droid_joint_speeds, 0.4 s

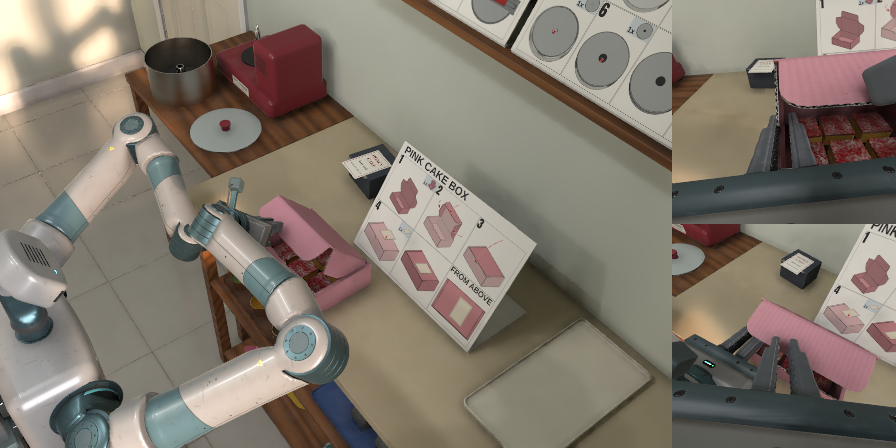R joints 120 27 -87 122 -106 75 77, 589 19 1015, 68 32 -66, 43 -90 1, 14. L joints 105 29 -99 134 -149 101 109, 653 101 921, 94 5 -34, 7 -100 6, 15. Torso joints 456. Base. Camera 58 -981 2156, 40 57 -71, 82 -58 0

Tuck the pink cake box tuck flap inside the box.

[0.00, 0.00, 0.00, 0.00, 0.00, 0.00, 0.00, 0.89, 0.08, 0.28, -0.04, 0.14, 0.05, -0.37, -0.15, 0.89, 0.001, 0.000, 0.000, 0.000]
